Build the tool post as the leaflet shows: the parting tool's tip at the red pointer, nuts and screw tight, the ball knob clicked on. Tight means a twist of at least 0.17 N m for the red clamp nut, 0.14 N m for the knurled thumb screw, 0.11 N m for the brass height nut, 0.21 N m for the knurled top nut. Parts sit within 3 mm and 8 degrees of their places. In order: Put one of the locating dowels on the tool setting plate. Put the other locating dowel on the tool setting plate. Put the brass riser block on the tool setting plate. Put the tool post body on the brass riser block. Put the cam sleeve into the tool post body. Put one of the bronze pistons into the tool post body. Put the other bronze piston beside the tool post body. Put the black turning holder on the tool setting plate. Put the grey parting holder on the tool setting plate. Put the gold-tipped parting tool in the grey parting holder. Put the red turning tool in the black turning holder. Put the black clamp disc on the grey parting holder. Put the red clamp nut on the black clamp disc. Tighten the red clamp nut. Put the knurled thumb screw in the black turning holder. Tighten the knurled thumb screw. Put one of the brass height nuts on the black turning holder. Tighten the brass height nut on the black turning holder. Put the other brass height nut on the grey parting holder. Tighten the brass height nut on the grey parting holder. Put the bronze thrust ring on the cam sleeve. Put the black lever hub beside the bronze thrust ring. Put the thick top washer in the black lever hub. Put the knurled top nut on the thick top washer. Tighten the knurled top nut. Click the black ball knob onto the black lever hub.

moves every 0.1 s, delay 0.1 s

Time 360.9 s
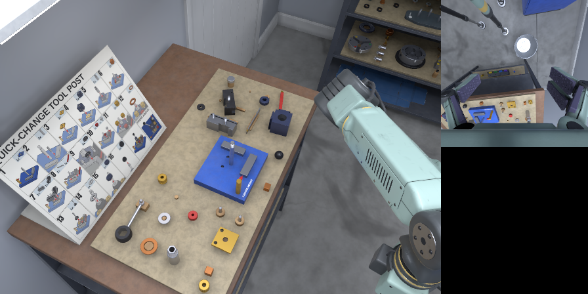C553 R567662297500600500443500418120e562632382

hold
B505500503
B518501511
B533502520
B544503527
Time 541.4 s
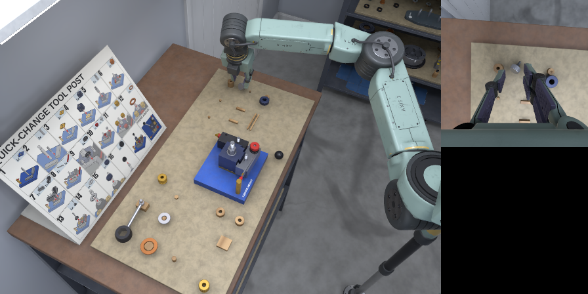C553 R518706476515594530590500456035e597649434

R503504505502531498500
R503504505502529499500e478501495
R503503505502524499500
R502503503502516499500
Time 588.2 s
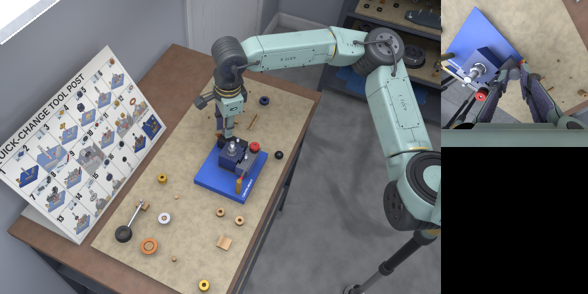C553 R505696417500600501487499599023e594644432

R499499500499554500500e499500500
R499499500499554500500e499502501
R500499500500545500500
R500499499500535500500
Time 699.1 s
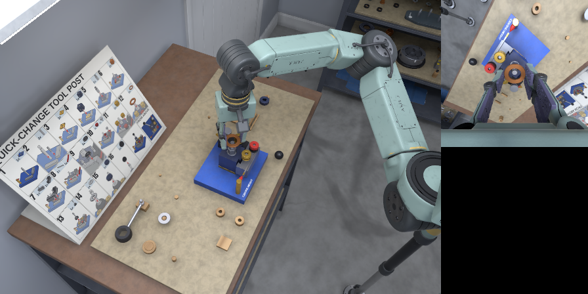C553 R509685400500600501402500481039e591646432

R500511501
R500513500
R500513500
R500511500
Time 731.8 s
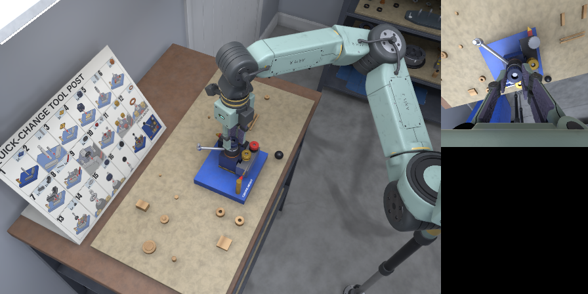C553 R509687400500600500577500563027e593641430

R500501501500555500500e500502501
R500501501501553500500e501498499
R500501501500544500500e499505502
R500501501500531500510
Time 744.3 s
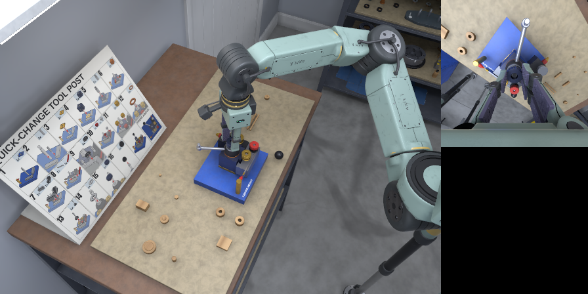C553 R509688400500600500483500598027e593642431

R499500500500556500500e500500500
R499500500500555500500e500499500
R499500500500555500500e499502501
R499500500500556500500e500498499
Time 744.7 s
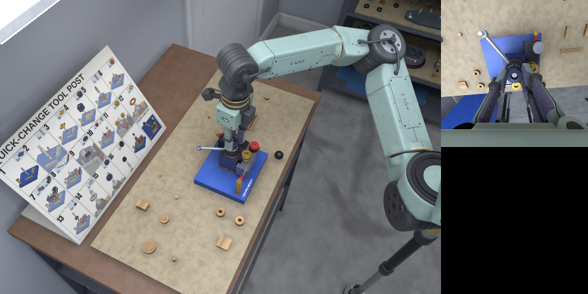C553 R509688400500600500562500578027e593641430

R499500500500555500500e500501500
R499500500500556500500e500501501
R499500500500554500500e499504502
R499500500500543500500
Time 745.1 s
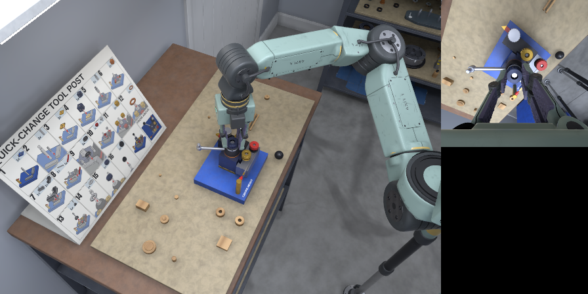C553 R509688400500600500600500506027e593641431

R499500501500531500510
R500500501500518500509
hold
R500500500
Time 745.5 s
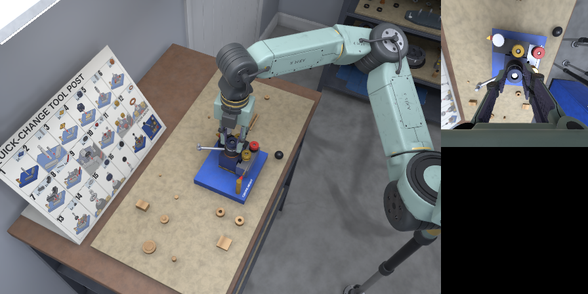C553 R509688400500600500594500467035e593639430

hold
hold
hold
R500500500500477500500e496512505
R500500500500453500500
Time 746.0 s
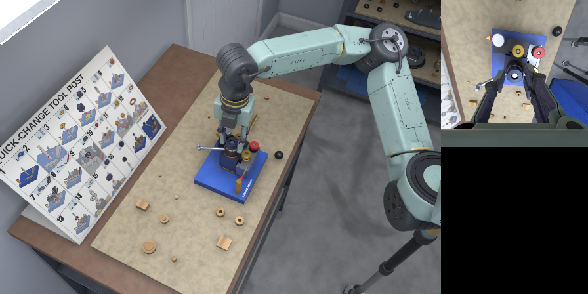C553 R509688400500600500598500480036e593641431

R500500500500444500500
R500500499500444500500
R500500499500445500500
R500501500500445500500e498505501
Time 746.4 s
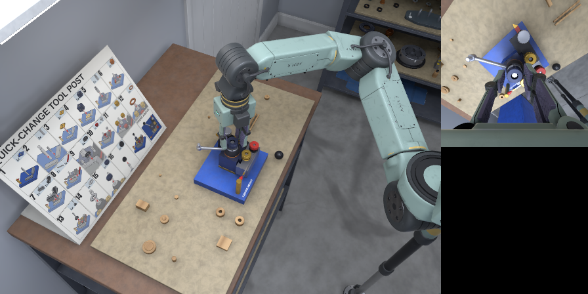C553 R509688400500600500586500552036e590648433

R500500500500445500500
R501499500500444500500e501499500
R500500500500444500500
R500501500500445500500e502496499
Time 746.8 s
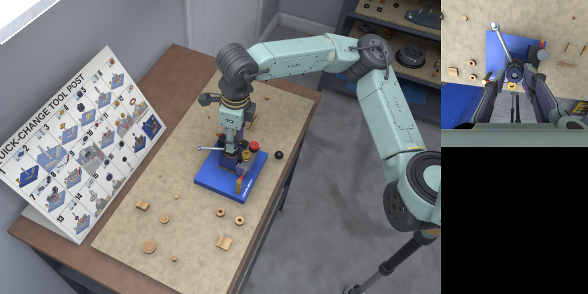C553 R509688400500600500519500598036e590650433

R500501499500444500500
R501499500500444500500e502496499
R500500500500444500500e501499500
R500500501500445500500e502498500
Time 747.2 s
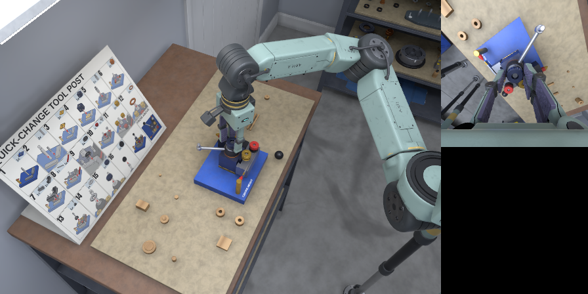C553 R509688400500600500440500580036e590650433

R500500500500444500500e499501500
R500500500500445500500e500501500
R500500500500445500500e499501500
R500500501500445500500e500497499
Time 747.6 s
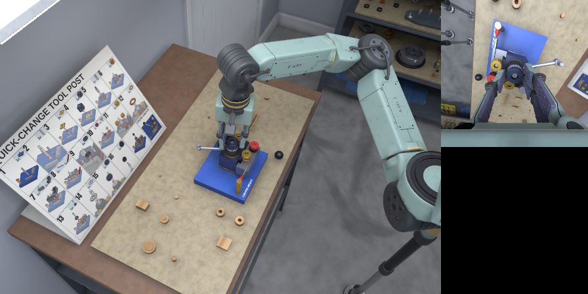C553 R509688400500600500400500508036e590650433

R500500500500445500500e500500500
R500500500500444500500e500500500
R500500500500445500500e499500500
R500500500500445500500e498502500
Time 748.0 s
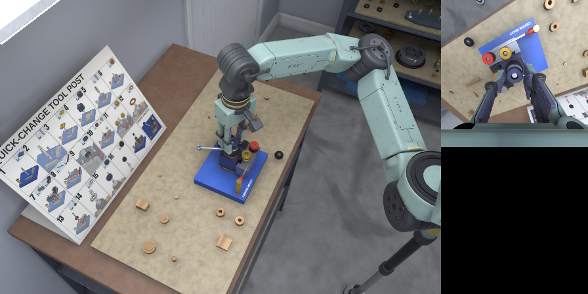C553 R509688400500600500428500431036e590650433

R500500500500445500500e499501500
R499500500500447500500
R500500500500457500500e496508502
R500501500500468500484
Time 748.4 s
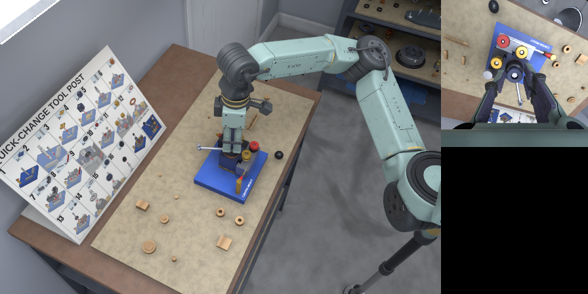C553 R509688400500600499499499400036e589651434

R500500501501483500500
R500500500500495500500
hold
hold
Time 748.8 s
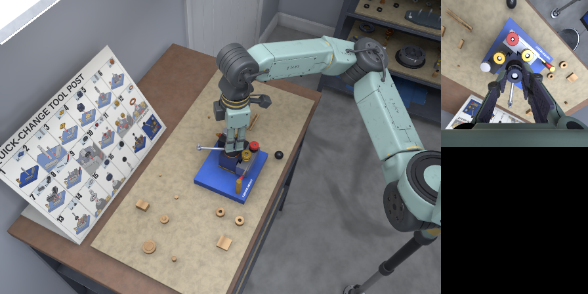C553 R509688400500600500521500402028e589653434

hold
hold
R500500500500500500490
R500500500500504500500
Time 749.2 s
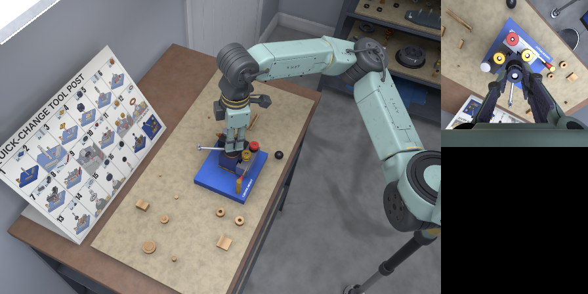C553 R509688400500600500521500402027e589653434

R500500500500523500500
R500500500500544500500
R500500500500554500500
R500500500500555500500
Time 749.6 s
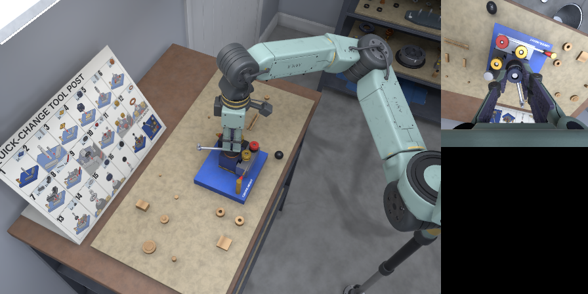C553 R509688400500600500476500403027e590650434

R500500500500555500500e508477492
R500500500500555500500e507480493
R500500500500556500500e502493497
R500500500500556500500e500497499
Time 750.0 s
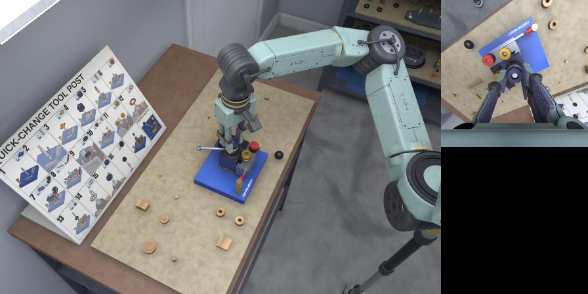C553 R509688400500600500412500452027e593642431

R500500500500556500500e499500500
R500500500500555500500e500498499
R500500500500556500500e499499499
R500500500500555500500e499503501
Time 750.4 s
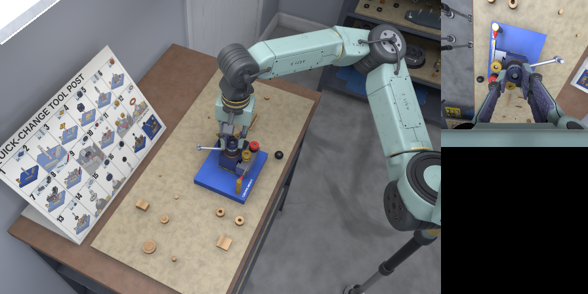C553 R509688400500600500406500535027e593641431

R500500500500555500500e499500500
R500500500500555500500e499499499
R500500500500556500500e500498499
R500500500500556500500e498503501
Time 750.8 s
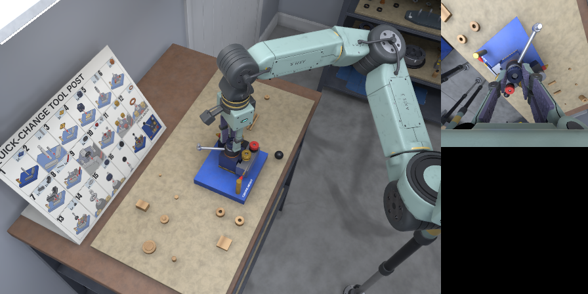C553 R509688400500600500463500593027e593641431

R500500500500554500500e500498499
R500500500500556500500e499500500
R500500500500557500500e500498499
R500500500500555500500e499501500
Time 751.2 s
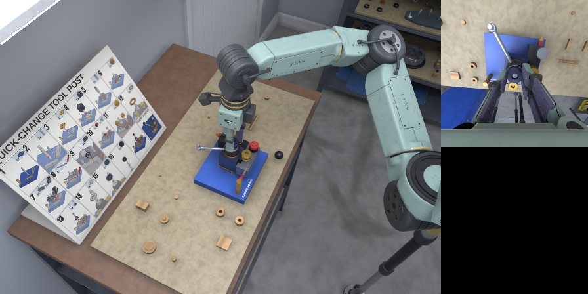C553 R509688400500600500545500590027e593641431

R500500500500555500500e500501500
R500500500500556500500e499502501
R500500500500556500500e501499500
R500500500500553500500e500500500
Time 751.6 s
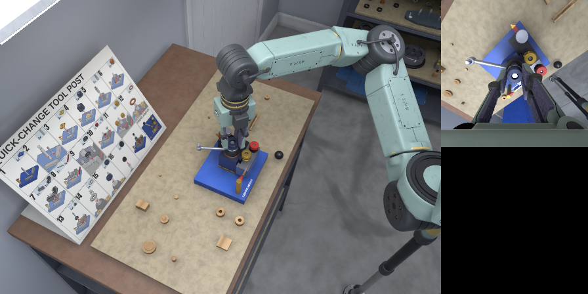C553 R509688400500600500596500527027e593642431

R500500500500544500500
R500500500500532500510
R500500500500517500509
R500500500500506500500
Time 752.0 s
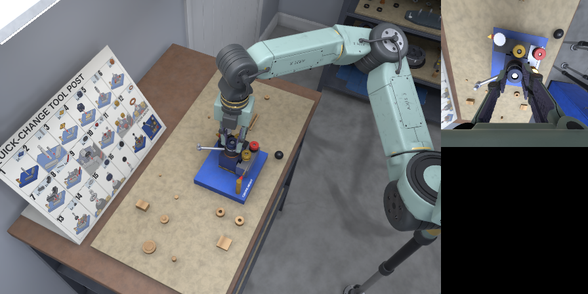C553 R509688400500600500595500469031e593639430

hold
hold
hold
R500500500500476500500e497513506
R500500500500453500500
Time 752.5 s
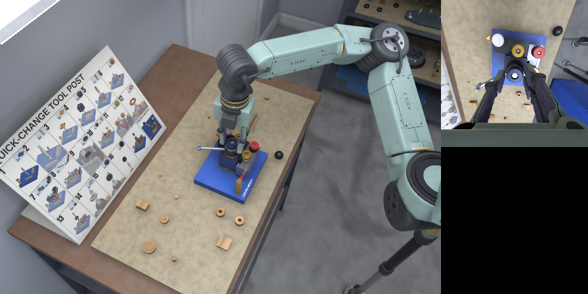C553 R509688400500600500594500467036e594639429

R500500500500445500500
R500500499500445500500
R500500500500445500500
R500500500500445500500e497508502
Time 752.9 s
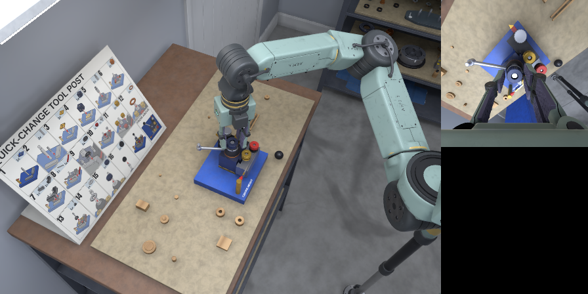C553 R509688400500600500591500542036e591647433

R500500500500444500500
R501500500500446500500e501498499
R500500500500445500500
R500499500500445500500e500499500
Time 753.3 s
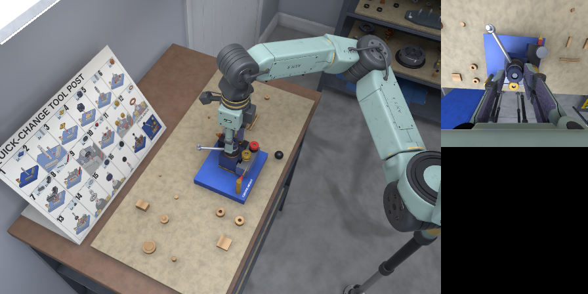C553 R509688400500600500529500596036e590650433

R500500499500444500500e500499500
R500500500500445500500e501497499
R500500500500444500500e500500500
R500500501500444500500e502498500
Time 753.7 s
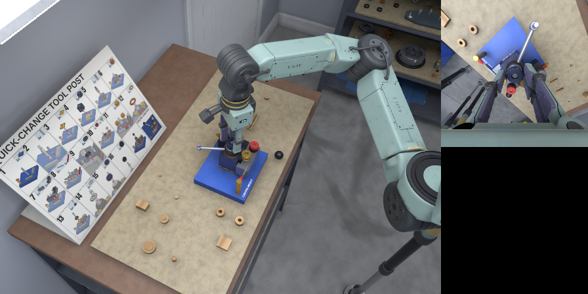C553 R509688400500600500439500580036e590650433

R500500500500446500500e501499500
R501500500500445500500e499504501
R500500500500444500500e500500500
R500500500500444500500e500500500
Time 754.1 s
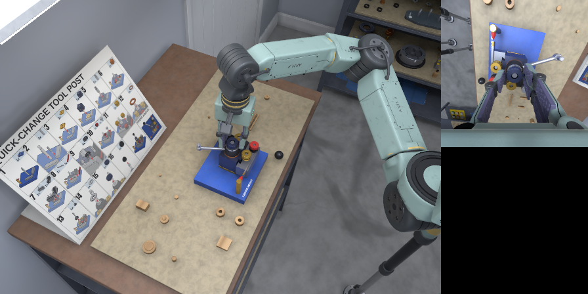C553 R509688400500600500402500520036e590650434

R500500500500444500500e500498499
R500500500500445500500e500500500
R500500501500444500500e501497499
R500500500500445500500
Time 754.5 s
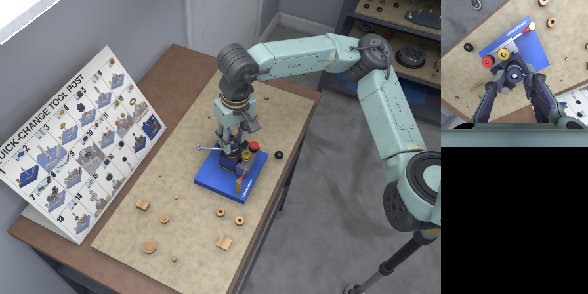C553 R509688400500600500421500439036e590650433

R500500500500444500500e500499500
R499500500500446500500
R500499500500457500500e497506501
R499500500500469500484
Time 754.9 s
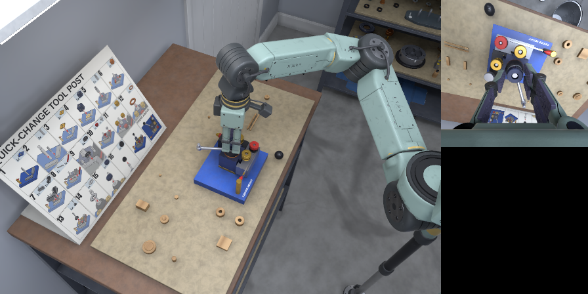C553 R509688400500600500491500400036e590651434

R500500501500483500500
R500500500500494500500
hold
hold
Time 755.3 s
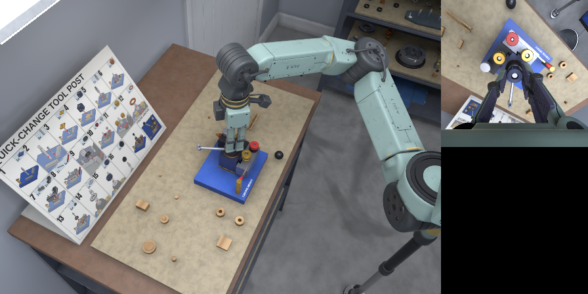C553 R509688400500600500521500402028e589653434

hold
hold
R500500500500501500490
hold
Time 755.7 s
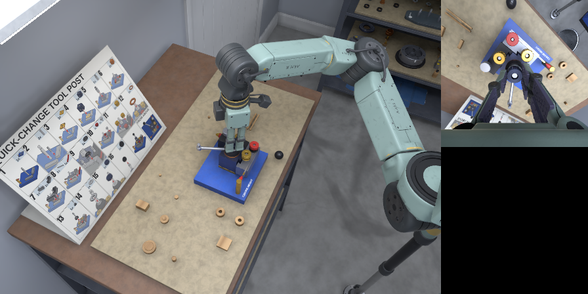C553 R509688400500600500521500402027e589653434

hold
hold
hold
R500500500500524500500
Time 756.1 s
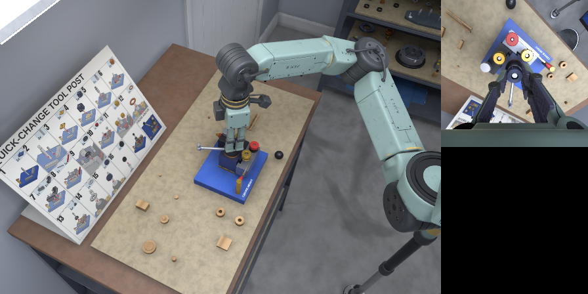C553 R509688400500600500520500402027e589653434

R500500500500548500500
R500500500500558500500
R500500500501557500500e509477494
R500500500501559500500
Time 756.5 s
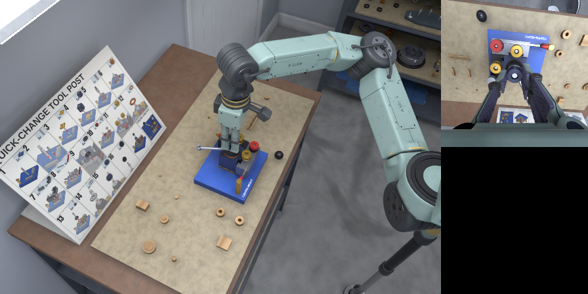C553 R509688400500600500454500411027e591648433

R500500500500558500500e504489496
R500500500500559500500e502494497
R500500500500558500500e500499499
R500500500501559500500e500498499
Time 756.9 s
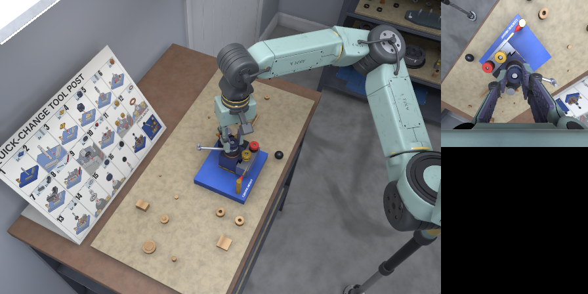C553 R509688400500600500402500479027e593642431

R500500500500558500500e499502501
R500500500500558500500e499502501
R500500500500558500500e499500500
R500500500500558500500e500502501
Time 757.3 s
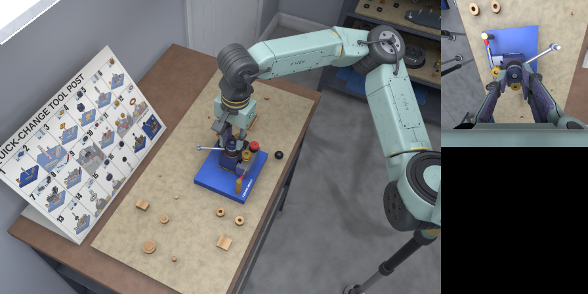C553 R509688400500600500429500570027e593642431

R500500500500558500500e500498499
R500500500500559500500e500499499
R500500500500559500500e500497499
R500500500500557500500e499500500
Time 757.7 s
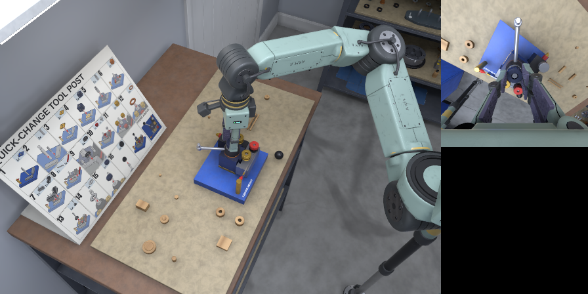C553 R509688400500600500508500600027e593641431

R500500500500559500500e499500500
R500500500500558500500e499502500
R500500500500558500500e500498499
R500500500500558500500e500498499
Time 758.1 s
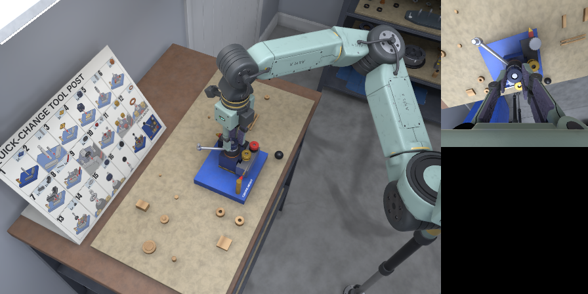C553 R509688400500600500575500566027e593642431

R500500500500557500500e500501501
R500500500499548500500e499504502
R500500499499537500500
R500500498500532500500e501494497
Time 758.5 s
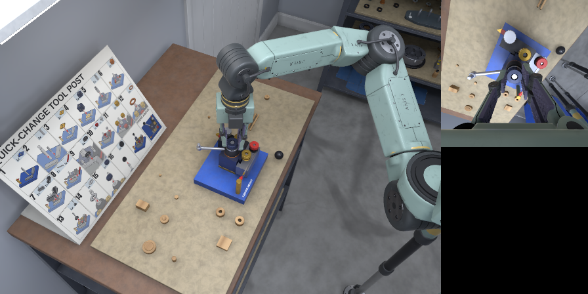C553 R509688401500600500600500497027e593642431

R500500498500532500500e498504501
R499500499499532500500
R500500501499529500500
R500500500500518500500e502495498
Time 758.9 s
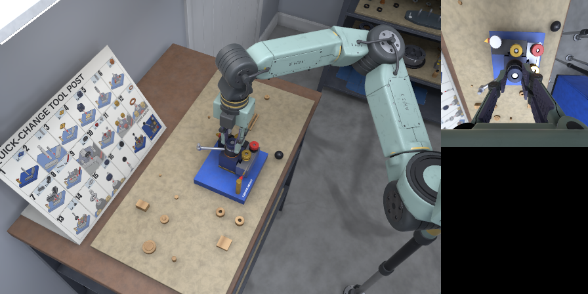C553 R509688400500600500586500449028e593640430

hold
R500500500500502500500
hold
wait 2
R500500499500502500500
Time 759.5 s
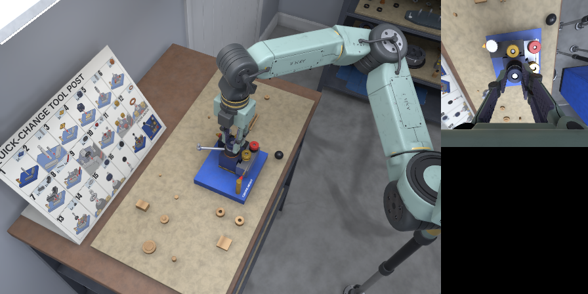C553 R509688400500600500583500444027e593640430

R500500500500509500500
R500500500500516500500
R500500499500513500500
hold
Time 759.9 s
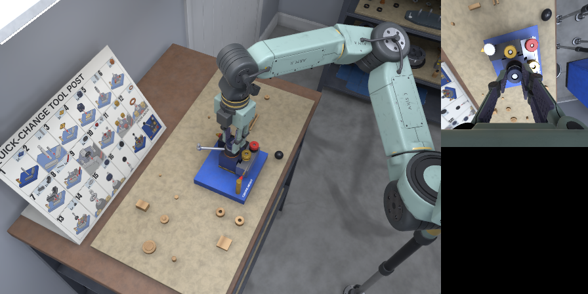C553 R509688401500600500574500433027e594639429

hold
hold
hold
R499500499500500500510
R499500499500500500509
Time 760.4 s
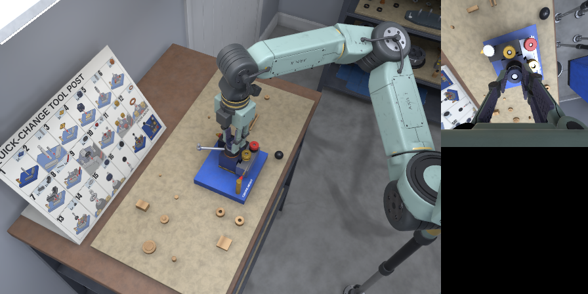C553 R509688401500600500573500432027e594638429

hold
hold
hold
hold
R500495500
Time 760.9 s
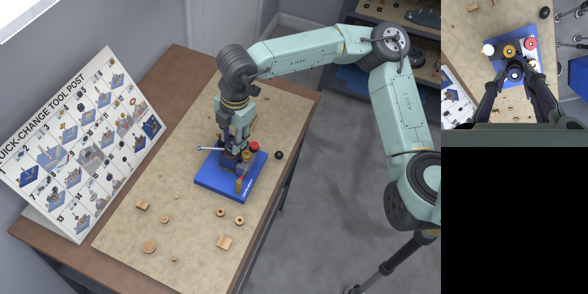C553 R509688400500600500573500432036e594638429

R501489500
R503482501
R508480503500500500503
R519488506500500500503
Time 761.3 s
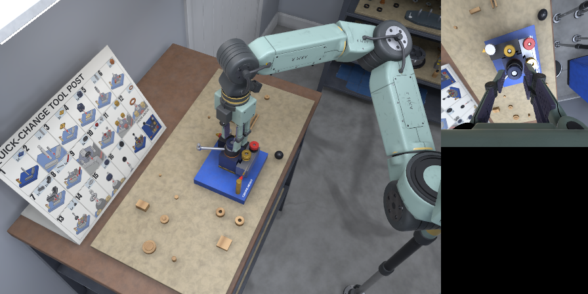C553 R509684400500600500573500432036e594636428

R532499510500499500503e532505507
R541508512e541512510
R546513514499499500500
R546516514
